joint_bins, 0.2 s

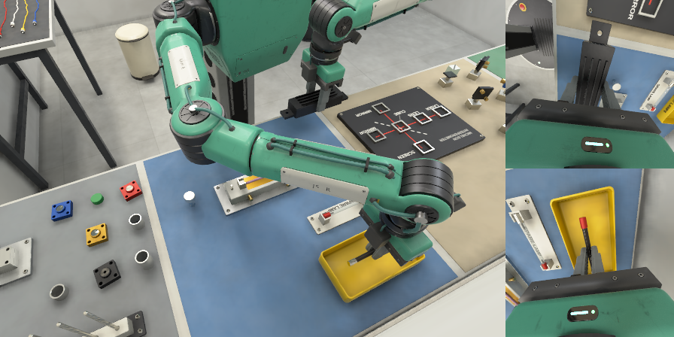R joints 89 21 -82 55 85 -96 -48, 774 -186 55, 0 0 -100, 99 -15 0, 8. L joints 110 14 -94 113 -71 84 -2, 417 -42 122, 0 0 -100, 99 -17 0, 44. Torso joints 522. Base. Camera 832 -506 606, -52 33 -79, 55 83 -1

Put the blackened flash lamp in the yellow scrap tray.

123 127 127 127 125 133 126 18 128 128 128 128 128 128 128 88 128 128 128 128
